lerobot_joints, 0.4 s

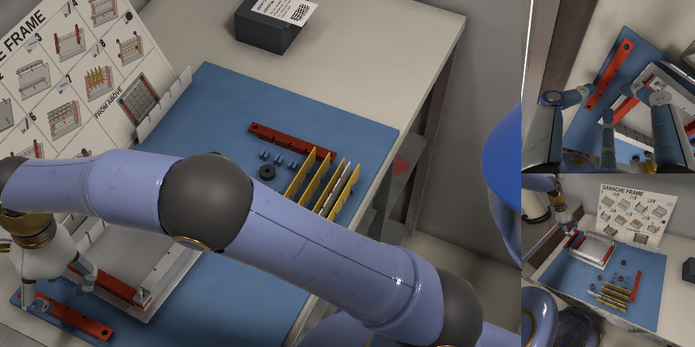R joints -31 44 -28 84 23 57 86, 579 116 884, 0 -1 -100, 1 -100 1, 41, tips 0 -29 146, 25 14 146, -25 14 146. Torso joints 503. Base. Camera 6 505 1912, 31 -55 -78, -88 -48 -2
{"j1.pos": -30.9, "j2.pos": 44.2, "j3.pos": -28.0, "j4.pos": 84.4, "j5.pos": 22.6, "j6.pos": 57.4, "j7.pos": 86.5, "grip.pos": 29, "thumb_x.pos": 0.0, "thumb_y.pos": -29.0, "thumb_z.pos": 146.4, "index_x.pos": 24.9, "index_y.pos": 14.3, "index_z.pos": 146.4, "middle_x.pos": -24.7, "middle_y.pos": 14.3, "middle_z.pos": 146.4, "t1.pos": 503.4, "forward.pos": 0.0, "left.pos": 0.0, "turn_left.pos": 0.0}

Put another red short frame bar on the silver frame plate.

{"j1.pos": -30.9, "j2.pos": 45.3, "j3.pos": -27.6, "j4.pos": 85.0, "j5.pos": 23.1, "j6.pos": 55.6, "j7.pos": 86.8, "grip.pos": 29, "thumb_x.pos": 0.0, "thumb_y.pos": -28.9, "thumb_z.pos": 146.4, "index_x.pos": 24.5, "index_y.pos": 14.5, "index_z.pos": 146.5, "middle_x.pos": -24.8, "middle_y.pos": 14.3, "middle_z.pos": 146.4, "t1.pos": 503.4, "forward.pos": 0.0, "left.pos": 0.0, "turn_left.pos": 0.0}
